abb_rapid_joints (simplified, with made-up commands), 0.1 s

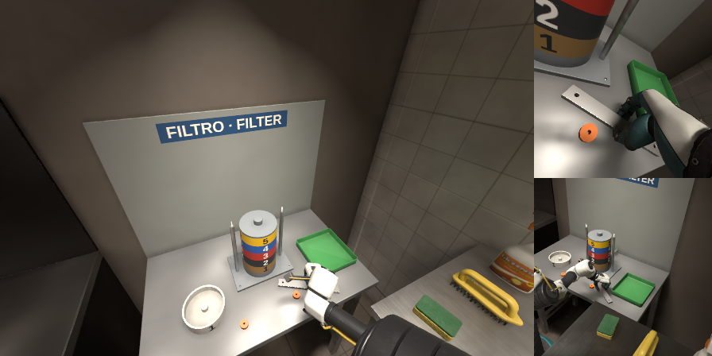R joints -23 34 97 -2 -53 66, 314 -478 19, 0 0 -100, 71 -71 0, 22, tips 16 28 124, 23 65 125, 7 65 125, -10 43 56, -22 42 51. Torso joints 444. Base. Camera 60 -62 790, 66 -54 -52, -63 -78 0
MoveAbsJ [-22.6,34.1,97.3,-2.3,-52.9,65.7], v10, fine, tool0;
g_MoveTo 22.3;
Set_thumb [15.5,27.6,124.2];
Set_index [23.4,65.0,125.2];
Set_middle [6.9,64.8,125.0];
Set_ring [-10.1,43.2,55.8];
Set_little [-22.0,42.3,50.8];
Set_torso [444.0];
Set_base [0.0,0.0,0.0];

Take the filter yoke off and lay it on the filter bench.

MoveAbsJ [-22.3,33.8,96.7,-2.5,-52.6,65.5], v30, fine, tool0;
g_MoveTo 7.3;
Set_thumb [18.3,54.6,114.6];
Set_index [21.7,51.9,121.2];
Set_middle [6.0,51.7,119.7];
Set_ring [-10.3,43.5,55.7];
Set_little [-21.6,42.3,50.7];
Set_base [-0.1,-0.2,0.0];
